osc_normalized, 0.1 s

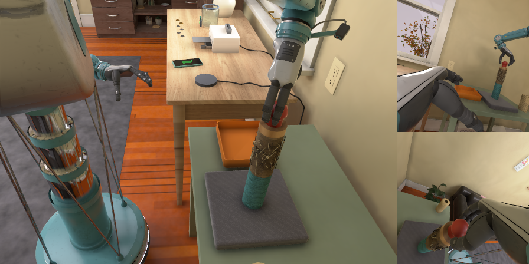R 436 -427 342, 0 0 -100, -82 -57 0, 48, tips 15 15 124, 21 78 126, 4 78 126. L 273 66 156, 5 -93 -36, -93 9 -36, 96, tips 15 12 123, 21 -106 124, 4 -106 125. Base. Camera 57 -758 674, 39 66 -64, 88 -48 4

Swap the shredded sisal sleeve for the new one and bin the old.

[0.000, 0.003, 0.002, 0.000, 0.002, -0.326, 0.00, 0.000, 0.000, 0.000, 0.000, 0.000, 0.000, 0.000, 0.000, 0.000, 0.000, 0.000, 0.000, 0.000, 0.000, 0.000, -1.00, 0.000, 0.000, 0.000, 0.000, 0.000, 0.000, 0.000, 0.000, 0.000, 0.000, 0.000, 0.000]
